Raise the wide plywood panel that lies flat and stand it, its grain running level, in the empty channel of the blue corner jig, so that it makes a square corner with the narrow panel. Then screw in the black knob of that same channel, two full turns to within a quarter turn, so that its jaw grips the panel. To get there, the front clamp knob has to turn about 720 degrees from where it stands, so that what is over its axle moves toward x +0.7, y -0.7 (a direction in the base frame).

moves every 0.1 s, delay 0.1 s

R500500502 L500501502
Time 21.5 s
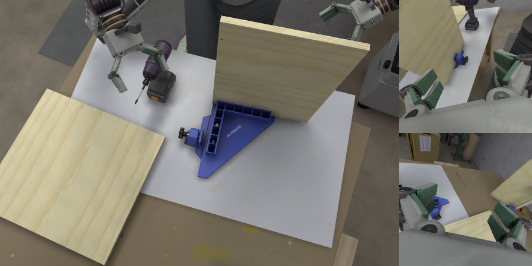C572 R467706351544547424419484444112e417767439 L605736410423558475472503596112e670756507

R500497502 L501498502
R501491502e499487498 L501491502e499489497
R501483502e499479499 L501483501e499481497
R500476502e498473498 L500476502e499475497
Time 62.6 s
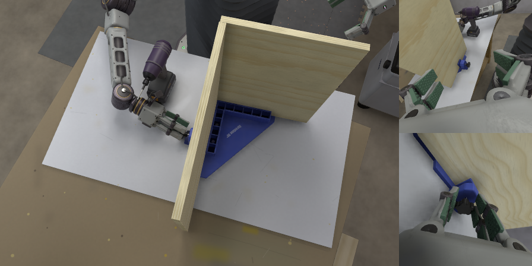C572 R486789347588525459484434427039e423772470 L605718410423559475472503596112e670739507

R499496496537500491490
R499496495542500490490
R499497494545500490500
R499499494545499490500
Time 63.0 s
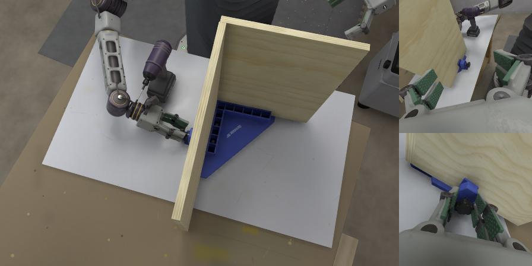C572 R486788345591532475478486403039e416761457 L605718409423559475472503596112e670739507

R499500495545499490500
R499501495545499490500
R499502496543499491500
R499502497537499492500
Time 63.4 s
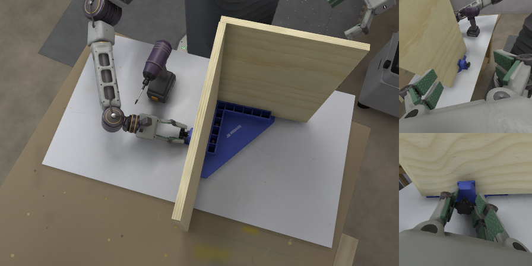C572 R485788342597526498482559421039e418754442 L605718409423559475472503596112e670739507

R499501499524499495500
R500500501511499498512
hold
R500499502499499500500
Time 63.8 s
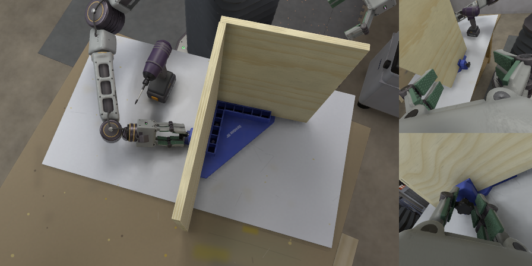C572 R485789342598521504486576436049e420754438 L605718409423559475472503596112e670739507

R500499503487500503500
R501498504473500506500
R501498506463500509500e490505523
R502498507457500510500
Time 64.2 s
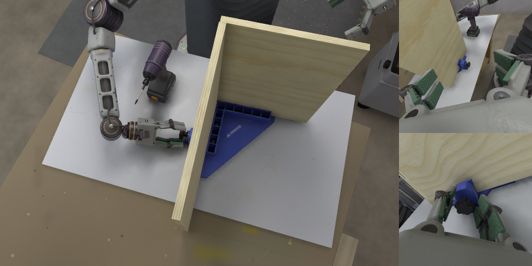C572 R485788342596527497482555418051e417754444 L605718409423559475472503596112e670739507

R502498507455500510500
R502499507455500510500
R502501507456500510500
R502502507456500510500
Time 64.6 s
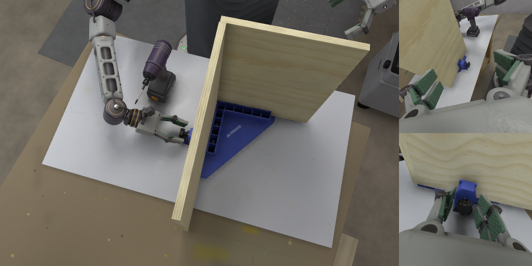C572 R486788345592532476479489403051e417763460 L605718410423559475472503596112e670739507

R501502506459500509500
R501502505464500508500
R501502504475500506500
R501501502488500503460
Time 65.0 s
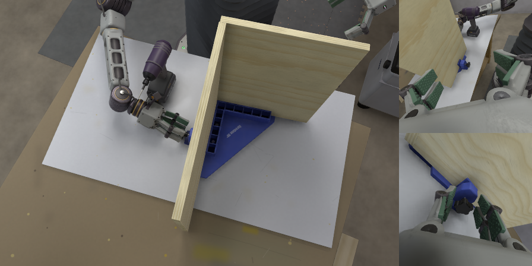C572 R486788347588525459483435425051e424773471 L605718410423559475472503596112e670739507

R501501501497500501460
R501501501501500499460
R500499500512500497490
R500498498526500494490
